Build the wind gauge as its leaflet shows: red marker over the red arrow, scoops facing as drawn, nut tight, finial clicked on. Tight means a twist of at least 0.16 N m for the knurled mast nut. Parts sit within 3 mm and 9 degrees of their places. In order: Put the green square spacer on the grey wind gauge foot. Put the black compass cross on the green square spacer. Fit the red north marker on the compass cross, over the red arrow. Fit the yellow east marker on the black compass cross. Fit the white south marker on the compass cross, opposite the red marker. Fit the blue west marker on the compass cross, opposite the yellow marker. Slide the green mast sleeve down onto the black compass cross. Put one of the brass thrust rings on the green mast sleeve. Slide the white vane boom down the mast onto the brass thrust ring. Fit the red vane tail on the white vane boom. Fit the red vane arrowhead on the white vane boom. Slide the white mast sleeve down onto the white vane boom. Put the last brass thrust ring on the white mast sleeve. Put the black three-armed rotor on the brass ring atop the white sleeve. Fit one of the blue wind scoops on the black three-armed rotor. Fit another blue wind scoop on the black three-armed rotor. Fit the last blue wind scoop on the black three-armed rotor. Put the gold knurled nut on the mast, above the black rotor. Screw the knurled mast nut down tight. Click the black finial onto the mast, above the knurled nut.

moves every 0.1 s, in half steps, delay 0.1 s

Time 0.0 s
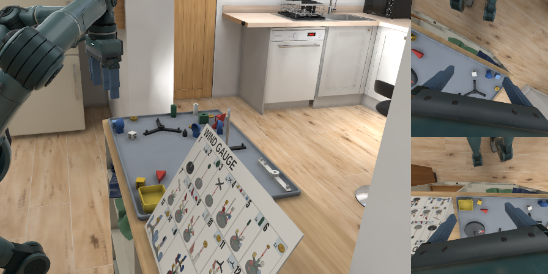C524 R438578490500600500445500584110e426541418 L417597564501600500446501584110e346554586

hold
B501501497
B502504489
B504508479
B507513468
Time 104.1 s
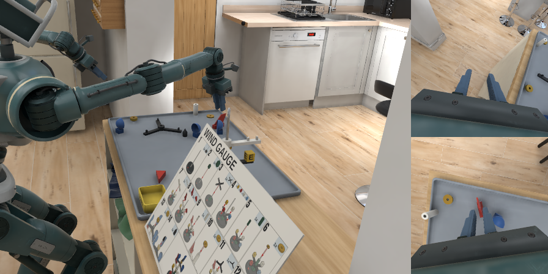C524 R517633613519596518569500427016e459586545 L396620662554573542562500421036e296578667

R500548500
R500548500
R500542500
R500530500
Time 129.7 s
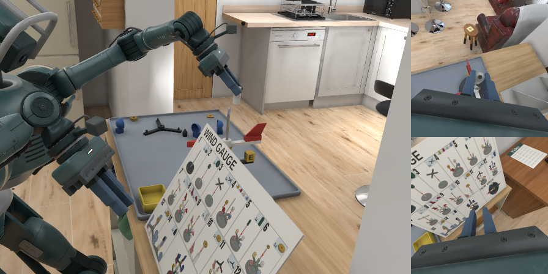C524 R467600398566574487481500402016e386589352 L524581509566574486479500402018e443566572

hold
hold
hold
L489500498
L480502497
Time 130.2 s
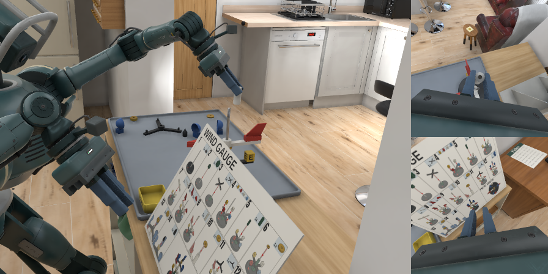C524 R467600398566574487481500402016e386589352 L524581509566574485479500402018e443566572

L478502496
L483504497
L489506498
L494508499
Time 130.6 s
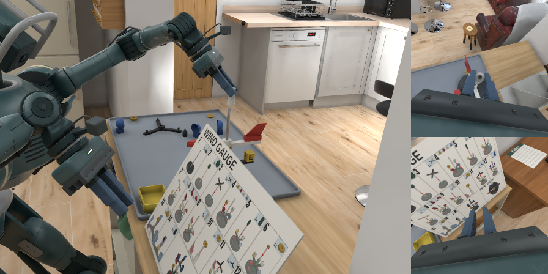C524 R467600398566574487481500402016e386589352 L520581508566573485479500402018e442566574

L497512500
L499518498
L500530500
L500544500
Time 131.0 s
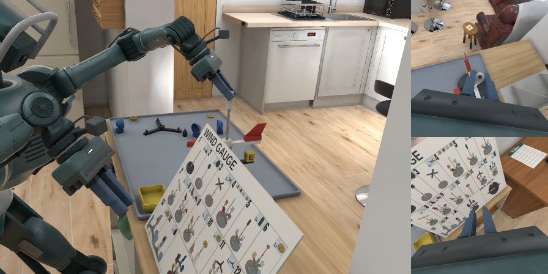C524 R467600398566574487481500402016e386589352 L519585508566574485479500402018e442567575

L500560500
L500572500
L500572500
L500564500
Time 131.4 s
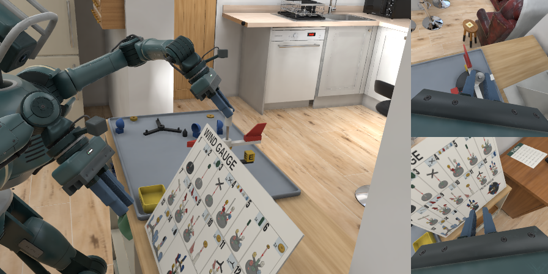C524 R467600398566574487481500402016e386589352 L519598508566574486479500402018e443573578

L500546500e501514509
L500530500e499506506
L500514500
L500506500500500500500
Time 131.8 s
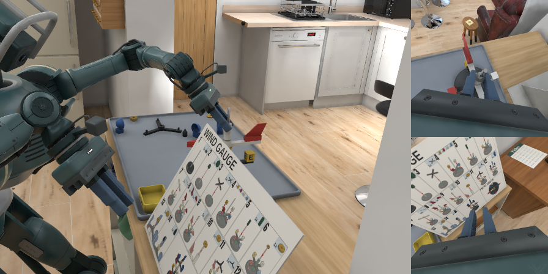C524 R467600398566574487481500402016e386588352 L519608508566574486479500402018e444576580

hold
hold
L500500500500500500513
hold
hold
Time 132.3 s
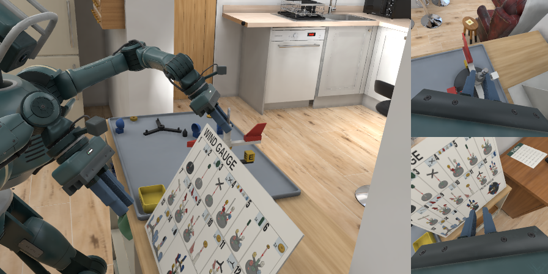C524 R467600398566574487481500402016e386589352 L519608508566573485479500402020e444577580

hold
L491496501
L475490506
L466488517500496500512
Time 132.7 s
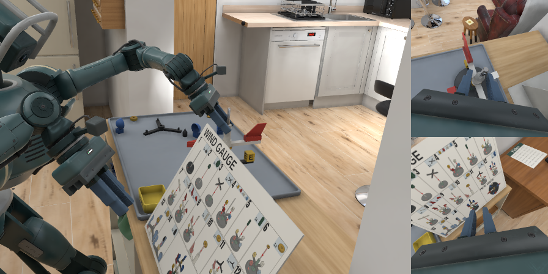C524 R467600398566574487481500402016e386589352 L518607508566573486479500402031e443576580

L468494531500492500500
L478504555500488500500
L488514585500488500500
L495522605500486500500
